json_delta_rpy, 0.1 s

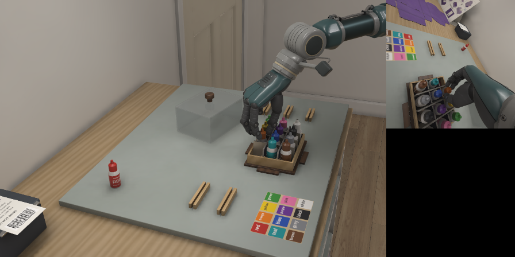R 457 -195 81, 1 0 -100, 70 71 1, 15, tips 15 31 125, 24 61 126, 6 61 125, -10 41 63, -21 39 57. Base. Camera 222 691 596, 37 -79 -48, -92 -40 -5

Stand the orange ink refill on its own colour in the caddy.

{"arm": {"position": {"x": 0.0, "y": -0.1, "z": 1.6}, "grip": 0.25, "thumb": {"thumb_x": -0.1, "thumb_y": -4.4, "thumb_z": -0.1}, "index": {"index_x": 0.0, "index_y": 4.4, "index_z": 0.0}, "middle": {"middle_x": 0.0, "middle_y": 3.4, "middle_z": 0.0}}}
